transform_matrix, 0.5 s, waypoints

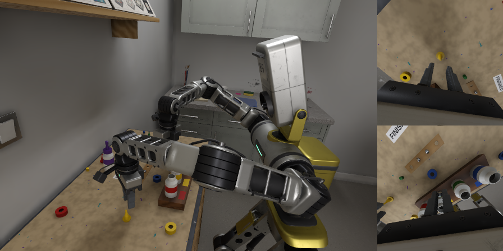R 447 -63 1017, 0 0 -100, -54 -84 0, 12. L 540 149 970, 1 0 -100, 57 -82 1, 30. Base. Camera 362 685 1481, 1 -91 -40, -100 -4 6
right matrix: 0.839 -0.544 0.003 0.447 -0.544 -0.839 0.000 -0.063 0.003 -0.001 -1.000 1.017; gripper: 0.012
left matrix: 0.819 0.573 0.009 0.540 0.573 -0.819 -0.001 0.149 0.006 0.006 -1.000 0.970; gripper: 0.030
base: 0.000 0.000 0.000

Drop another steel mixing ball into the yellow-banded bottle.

right matrix: 0.940 -0.342 -0.001 0.405 -0.342 -0.940 0.001 -0.026 -0.001 -0.001 -1.000 1.033; gripper: 0.009
left matrix: 0.796 0.606 0.000 0.549 0.606 -0.796 -0.005 0.157 -0.003 0.004 -1.000 0.958
